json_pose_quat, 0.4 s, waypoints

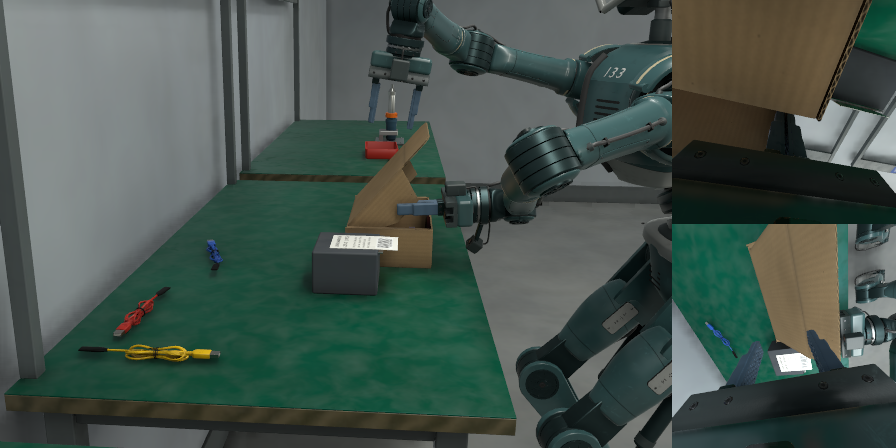R 521 48 264, 15 -1 -99, -99 3 -15, 62. L 494 128 111, 100 2 -6, -2 100 -2, 2. Base. Camera 520 1418 441, 7 -96 -27, -100 -8 0
{"right": {"position": [0.521, 0.048, 0.264], "rotation": [0.052, -0.695, 0.715, -0.056], "gripper": 0.062}, "left": {"position": [0.494, 0.128, 0.111], "rotation": [0.687, -0.015, 0.727, -0.003], "gripper": 0.002}, "base": [0.000, 0.000, 0.000]}

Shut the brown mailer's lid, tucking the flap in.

{"right": {"position": [0.499, 0.042, 0.241], "rotation": [0.051, -0.692, 0.718, -0.056]}, "left": {"position": [0.495, 0.128, 0.110], "rotation": [0.685, -0.016, 0.729, 0.000], "gripper": 0.000}}
